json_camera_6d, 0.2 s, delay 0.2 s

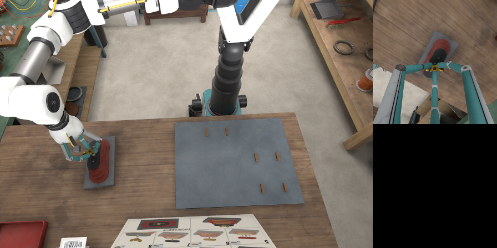R -328 93 769, 3 49 87, -99 12 -3, 15, tips 0 -14 199, 11 6 199, -13 7 199. Base. Camera 822, -3 -49 -87
{"arm": {"position": [-0.328, 0.093, 0.769], "rotation": [0.120, 0.864, -0.489, -0.992, 0.121, -0.030], "gripper": 0.015, "thumb": [0.000, -0.014, 0.199], "index": [0.011, 0.006, 0.199], "middle": [-0.013, 0.007, 0.199]}, "base": [0.000, 0.000, 0.000]}

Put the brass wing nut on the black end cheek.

{"arm": {"position": [-0.327, 0.094, 0.771], "rotation": [0.120, 0.863, -0.490, -0.992, 0.121, -0.030], "gripper": 0.001, "thumb": [0.000, -0.002, 0.195], "index": [-0.005, -0.003, 0.192], "middle": [0.005, -0.004, 0.192]}, "base": [0.000, 0.000, 0.000]}
